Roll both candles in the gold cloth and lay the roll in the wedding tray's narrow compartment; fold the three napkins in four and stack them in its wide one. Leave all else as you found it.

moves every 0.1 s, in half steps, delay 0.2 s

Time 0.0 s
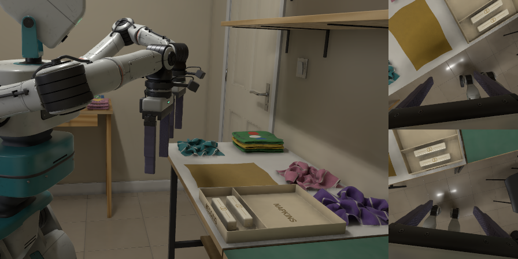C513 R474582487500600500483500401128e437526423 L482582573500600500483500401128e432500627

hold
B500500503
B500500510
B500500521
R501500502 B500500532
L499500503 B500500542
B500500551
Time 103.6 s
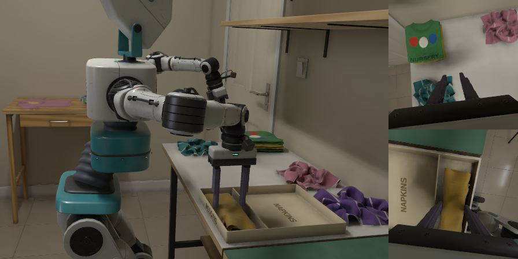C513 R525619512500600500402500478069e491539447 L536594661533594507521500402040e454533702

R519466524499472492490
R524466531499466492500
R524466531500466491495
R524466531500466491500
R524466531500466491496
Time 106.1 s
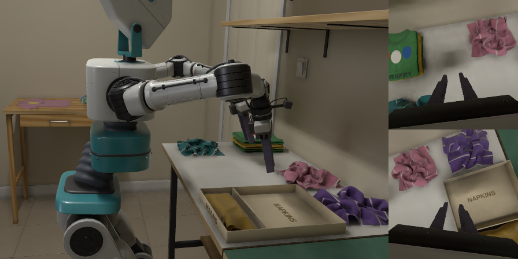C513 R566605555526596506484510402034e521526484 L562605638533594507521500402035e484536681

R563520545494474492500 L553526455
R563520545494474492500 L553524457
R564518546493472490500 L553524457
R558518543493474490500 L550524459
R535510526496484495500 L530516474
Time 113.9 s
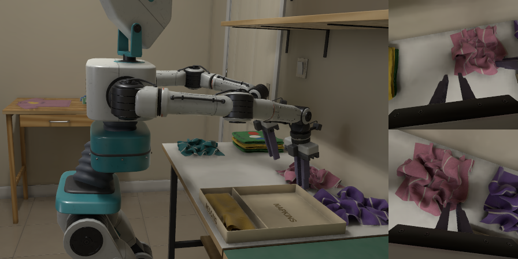C513 R598628576517598509540501408019e529549524 L581615621533594508521501402031e498543659

hold
hold
R498512496500500500496
hold
hold
hold
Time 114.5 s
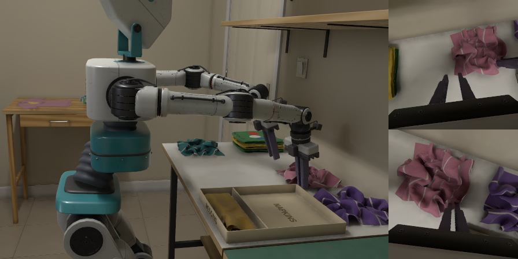C513 R598628576517598510540502408010e529549524 L581615621533594508521501402031e498543659

R500510496498500501497
hold
hold
R499510498
R499510498498500501495
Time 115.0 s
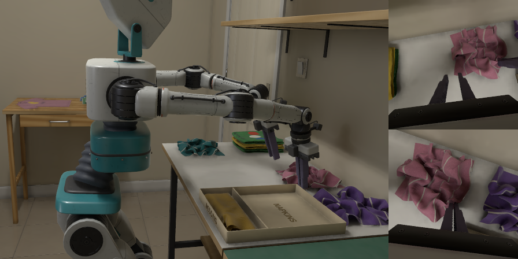C513 R599628576517598509540502408005e529549524 L581615621533594508521501402031e498543659

hold
hold
hold
R499512498
hold
R499510498
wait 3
R499504492 L506506498498500501497
R496498486 L511510495
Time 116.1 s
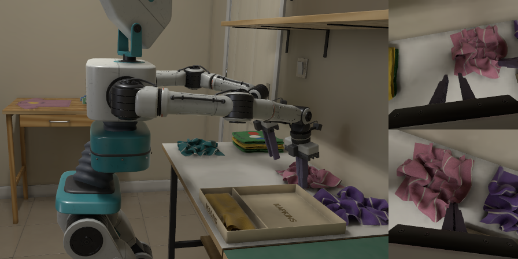C513 R599628576517598509540501408002e529549524 L581615621533594508521501402031e498543659

R496494486 L512514493
R497488488 L510512493500502500500
R497486484499506498500 L509512492501506502500
R500486480500514496500 L510512489498508505500
R499488478499516494500 L511512486499508507500
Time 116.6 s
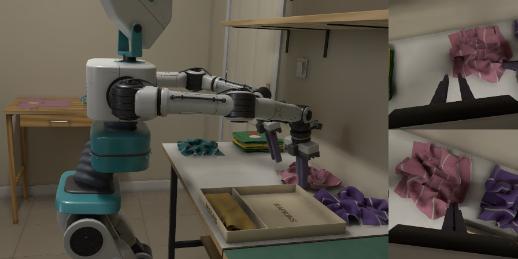C513 R598625573518598508538501408002e529547519 L584618620532594507520500402028e499546655

R497490477499516494500 L510514489499508507500
R498488479502518495500 L510514489499510507500
R498490481502516495500 L509512490499510507500
R501494487501510497500 L505508491
hold
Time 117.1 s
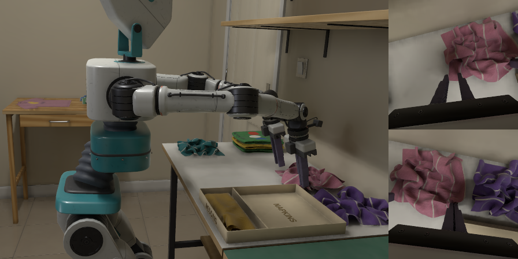C513 R597623568524597506524500403002e530543512 L587621617526596503512500401028e501548648

hold
hold
R498500501
hold
L500510500500506500500
L497520499500512500500
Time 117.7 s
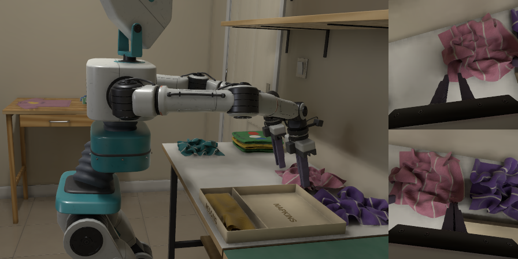C513 R597622566525597505522500402002e529542510 L587622616525597502510500401028e502549645

L497524497501516502500
L497522497501516502500
L498514496
hold
hold
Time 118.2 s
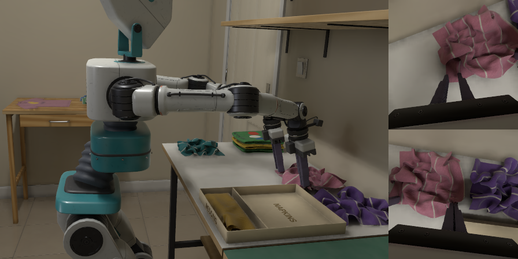C513 R597622566525597505522500402002e529542509 L587626616525597500499500400028e501552646

hold
L500502500
L500504500
L502506499
L502506499
L502506499
L501508502
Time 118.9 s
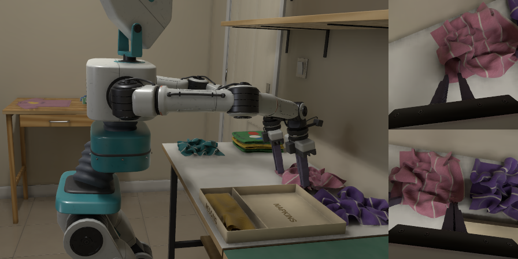C513 R597622566525597505522500402002e529542509 L587627616525597500499500400028e501553645

hold
L500508500500500500495
hold
hold
hold
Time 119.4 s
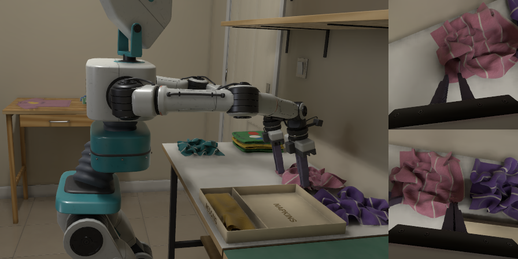C513 R597622566525597505522500402002e529542510 L587627615525597500499500400023e502553645

L499508503501500502495
hold
L500508500500500500495
hold
L498508501500502500496
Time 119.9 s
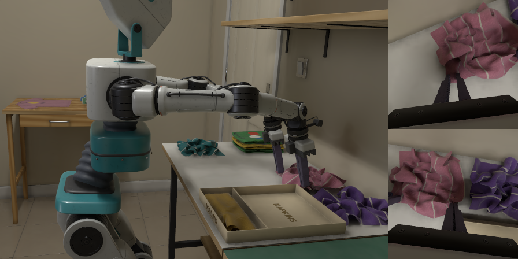C513 R597622566525597505522500402002e529542509 L587627616525597500499500400014e502553644

hold
L498510501501500502497
hold
L498508501499500503504
hold
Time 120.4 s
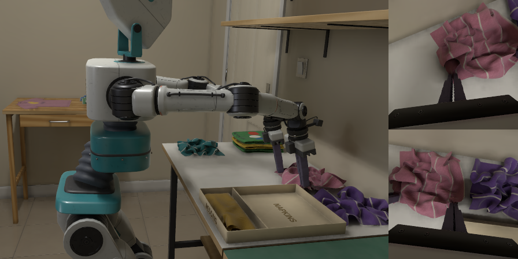C513 R597622566525597505522500402002e529542509 L587627615525597500499500400005e502553644

L498510501500500500500
hold
hold
hold
L499510503501500502497
